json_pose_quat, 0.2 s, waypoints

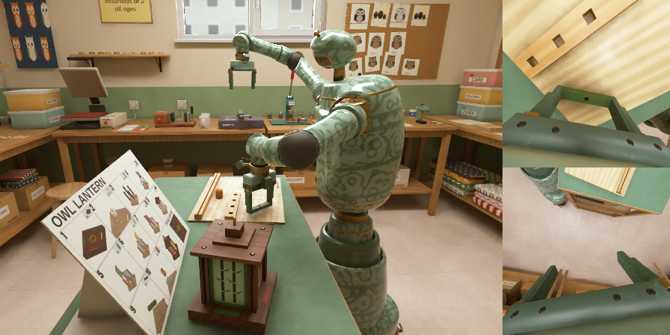R 505 -341 396, 1 2 -100, 82 57 2, 110. L 368 243 32, 0 0 -100, -68 -73 0, 83. Base. Camera 289 1186 481, 11 -94 -31, -99 -11 0
{"right": {"position": [0.505, -0.341, 0.396], "rotation": [0.000, 0.462, 0.887, 0.009], "gripper": 0.110}, "left": {"position": [0.368, 0.243, 0.032], "rotation": [0.001, 0.930, -0.368, 0.003], "gripper": 0.083}, "base": [0.000, 0.000, 0.000]}

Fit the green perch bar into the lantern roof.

{"right": {"position": [0.504, -0.341, 0.396]}, "left": {"position": [0.369, 0.261, 0.068], "rotation": [0.001, 0.936, -0.353, 0.003], "gripper": 0.064}}
